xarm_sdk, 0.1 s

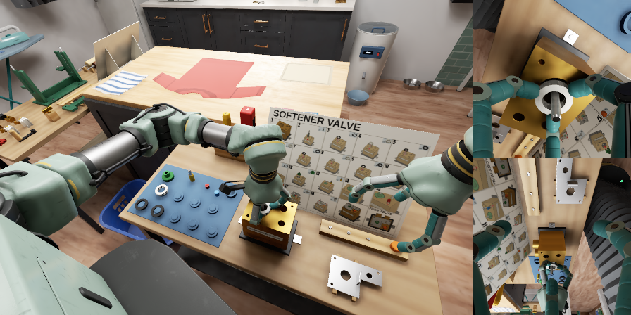R 515 -177 243, -8 26 -96, -97 20 14, 110, tips 0 -63 147, 55 31 147, -55 31 147. L 440 61 110, 0 0 -100, 22 97 0, 37, tips 0 29 133, 22 -12 132, -23 -12 132. Base. Camera 178 -125 651, 49 49 -72, 64 -76 -8
right.set_servo_cartesian([515.4, -176.8, 242.7, 171.7, 13.9, -103.7])
right.set_gripper_position(657)
right.move_thumb(0.0, -62.7, 146.7)
right.move_index(54.6, 31.4, 146.6)
right.move_middle(-54.6, 31.4, 146.6)
left.set_servo_cartesian([439.8, 60.6, 109.6, -179.9, -0.1, 167.1])
left.set_gripper_position(221)
left.move_thumb(0.0, 29.1, 132.9)
left.move_index(21.9, -11.8, 131.6)
left.move_middle(-22.5, -11.8, 131.6)
base.move(0.0, 0.0, 0.0)

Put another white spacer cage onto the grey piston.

right.set_servo_cartesian([515.5, -176.9, 242.6, 171.7, 13.8, -103.7])
right.set_gripper_position(656)
right.move_index(54.8, 31.3, 146.5)
right.move_middle(-54.8, 31.3, 146.5)
left.set_servo_cartesian([439.0, 60.7, 110.3, -179.9, -0.1, 167.1])
left.set_gripper_position(208)
left.move_thumb(0.0, 30.1, 132.9)
left.move_index(20.9, -11.8, 131.6)
left.move_middle(-22.5, -11.8, 132.7)
base.move(-0.1, 0.0, 0.0)
